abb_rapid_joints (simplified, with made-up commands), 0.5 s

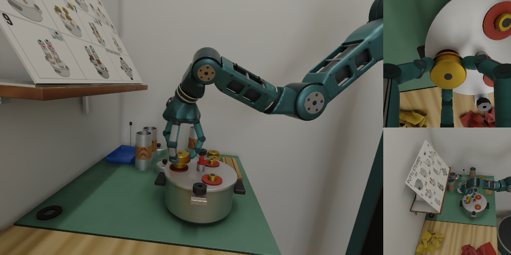R joints -13 38 73 -32 -87 -129, 614 62 147, 0 0 -100, -73 69 0, 48, tips 0 -30 152, 29 17 152, -29 17 152. Torso joints 726. Base. Camera 576 568 341, 2 -97 -22, -100 -4 7
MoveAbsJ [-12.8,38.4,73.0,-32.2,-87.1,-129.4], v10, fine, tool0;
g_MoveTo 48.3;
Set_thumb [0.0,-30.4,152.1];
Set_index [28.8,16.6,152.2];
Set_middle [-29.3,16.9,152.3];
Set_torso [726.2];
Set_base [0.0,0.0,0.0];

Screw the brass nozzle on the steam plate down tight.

MoveAbsJ [-13.7,54.7,39.7,-38.8,-107.6,-75.9], v300, fine, tool0;
g_MoveTo 33.6;
Set_thumb [0.0,-21.6,149.6];
Set_index [17.4,10.0,148.6];
Set_middle [-16.8,9.8,148.4];
